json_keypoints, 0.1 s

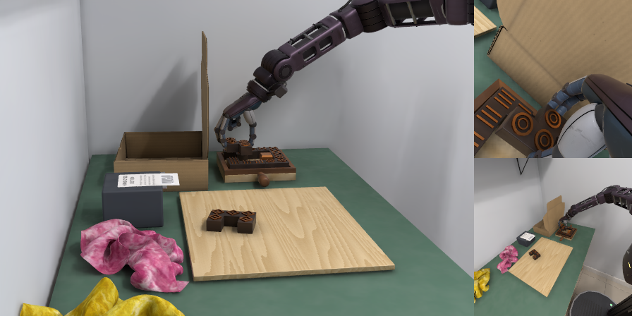R 544 -401 856, 0 0 -100, 100 1 0, 50, tips 12 7 105, 20 70 105, 5 70 105, -9 35 47, -18 35 42. Base. Camera 749 1040 1224, -14 -95 -27, -99 14 1
{"arm": {"points": [544.5, -400.8, 976.1, 509.0, -401.4, 856.2, 579.2, -400.8, 855.9], "thumb": [12.3, 7.0, 104.6], "index": [19.8, 69.7, 105.2], "middle": [5.4, 69.9, 105.1], "ring": [-8.8, 35.3, 46.7], "little": [-18.4, 35.5, 42.5]}, "base": [0.0, 0.0, 0.000]}

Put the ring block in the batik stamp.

{"arm": {"points": [545.2, -400.7, 971.3, 517.2, -401.0, 851.4, 572.5, -400.8, 851.2], "thumb": [13.7, 24.9, 102.8], "index": [19.6, 60.5, 104.6], "middle": [5.1, 60.3, 103.3], "ring": [-9.0, 35.5, 46.6], "little": [-18.0, 35.5, 42.4]}, "base": [0.0, -0.2, 0.000]}
